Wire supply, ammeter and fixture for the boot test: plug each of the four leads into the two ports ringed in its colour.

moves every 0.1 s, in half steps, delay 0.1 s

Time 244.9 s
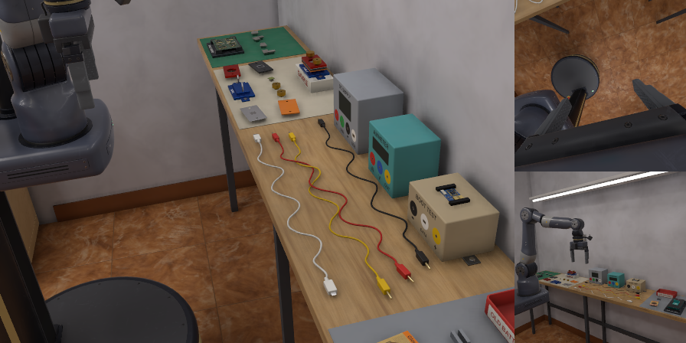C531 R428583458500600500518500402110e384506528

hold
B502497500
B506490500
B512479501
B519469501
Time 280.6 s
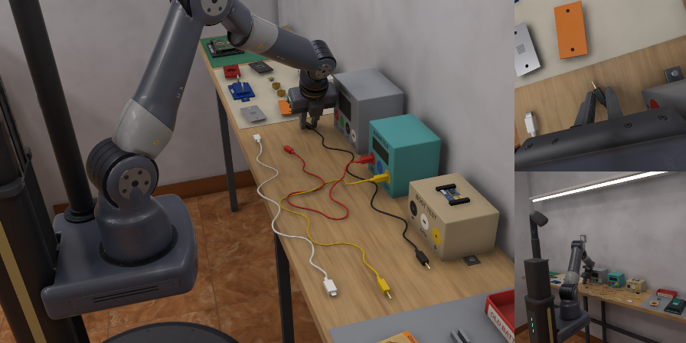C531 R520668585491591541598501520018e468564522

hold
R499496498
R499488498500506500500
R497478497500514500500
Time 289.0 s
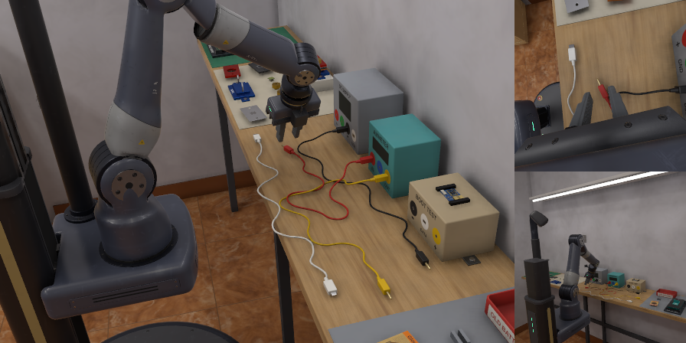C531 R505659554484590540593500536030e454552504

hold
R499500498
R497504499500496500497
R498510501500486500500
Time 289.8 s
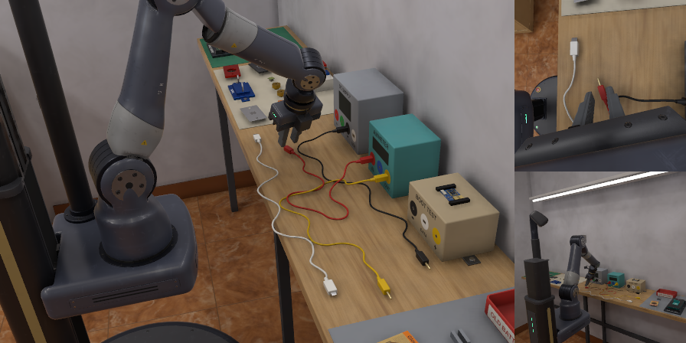C531 R505663554479590537588501548024e458554506

R499518498
R499514498
R499508498
hold
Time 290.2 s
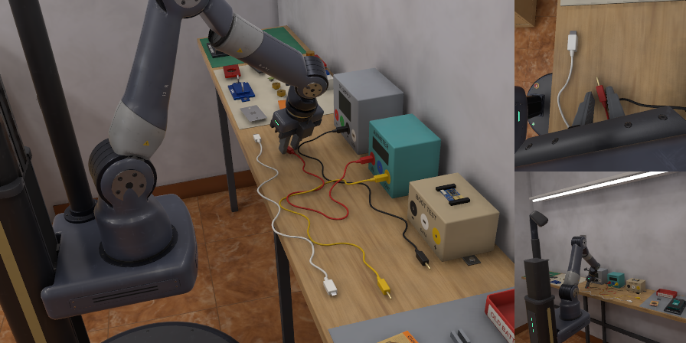C531 R505667554478590536586501552024e462556508

hold
hold
R500500500500500500477
hold
hold
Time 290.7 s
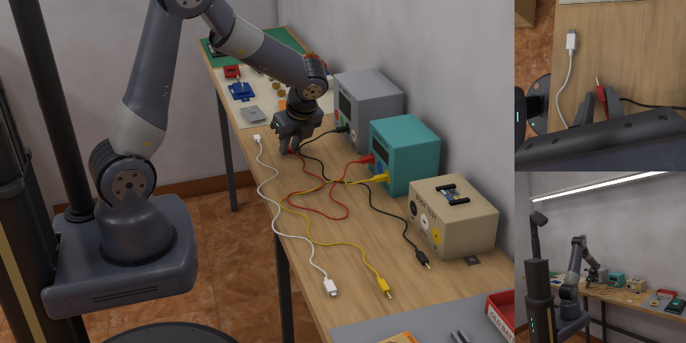C531 R505668554478591536586501551024e462556508

R497498499
hold
R499498498
hold
hold
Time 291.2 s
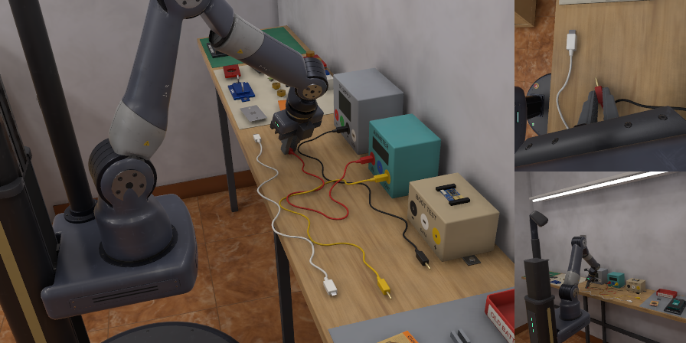C531 R505668554478591536586501551011e462556508

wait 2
R497494499500504500500
R497484499500510500500
R498474501502522499500
R499466503502536499500
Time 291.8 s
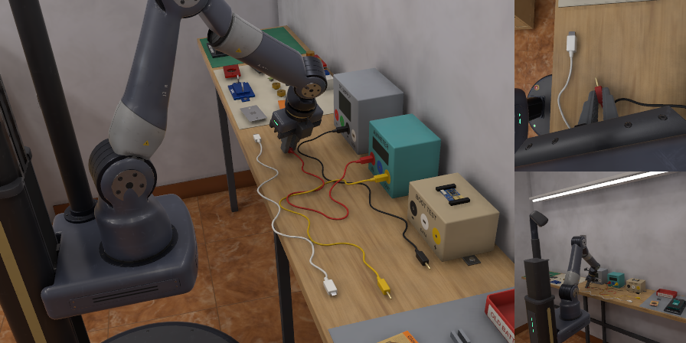C531 R505666554479591537588501548011e460555507

R505464509500546500500
R515474516500550500500
R521484520500552500500
R523488521500554500500
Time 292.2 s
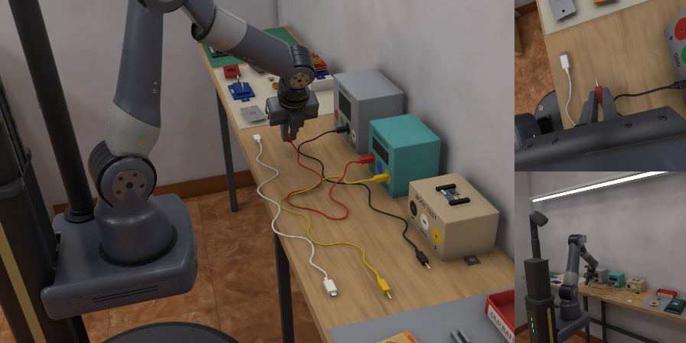C531 R506660556492591542598500519011e453551505

R524488523502554499500
R524488523502554499500
R524490523502552499500
R525490525502554499500
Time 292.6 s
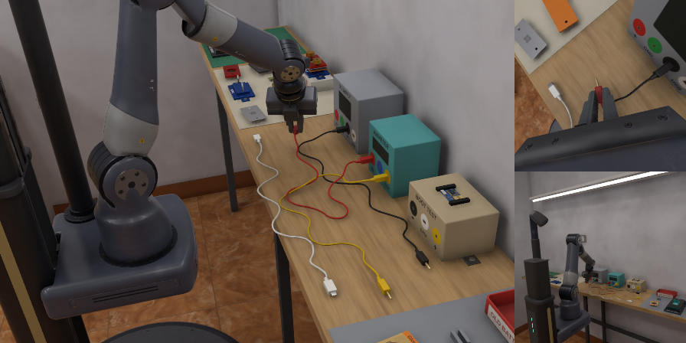C531 R512657561509590542598500478011e449550505

R524490523500554500500
R524488523500556500500
R524490523503556501500
R524490523503554501500
